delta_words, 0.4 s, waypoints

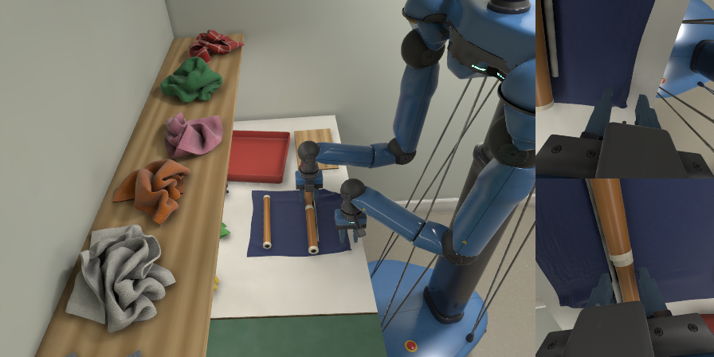R 70 1048 1011, 0 100 0, -100 0 1, 38. L 189 1058 829, 0 100 1, 100 0 -1, 34. Base. Camera 1855, -5 68 73, 100 8 0

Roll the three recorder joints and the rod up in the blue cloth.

R left 14 up 18 near 5 tipaway 0
